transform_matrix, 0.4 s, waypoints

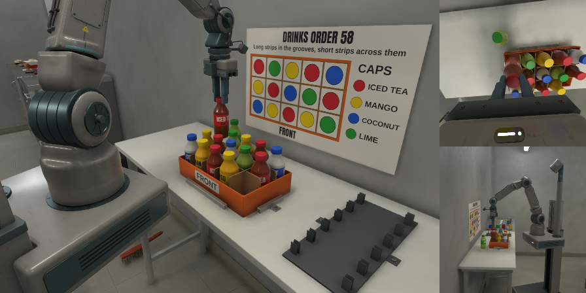R 506 -59 229, 0 0 -100, -34 -94 0, 28. Base. Camera -226 -519 434, 77 50 -39, 53 -85 -2
matrix: 0.942 -0.336 0.003 0.506 -0.336 -0.942 -0.001 -0.059 0.003 0.000 -1.000 0.229; gripper: 0.028
base: 0.000 0.000 0.000

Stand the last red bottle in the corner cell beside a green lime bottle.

matrix: 0.942 -0.336 0.003 0.507 -0.336 -0.942 -0.001 -0.058 0.003 0.000 -1.000 0.197; gripper: 0.025
